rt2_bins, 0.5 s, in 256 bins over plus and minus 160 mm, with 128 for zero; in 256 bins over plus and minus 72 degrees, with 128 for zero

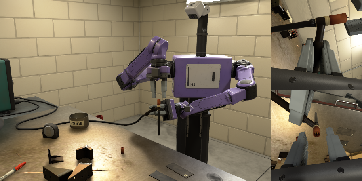R 549 -279 221, 20 2 -98, 38 92 9, 36. L 526 -303 146, 62 -77 18, -46 -17 87, 17. Camera 1591 -329 479, -97 -5 -22, -5 100 -1

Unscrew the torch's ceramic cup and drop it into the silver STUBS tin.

0 130 130 118 127 128 128 157 128 128 128 128 128 128 255
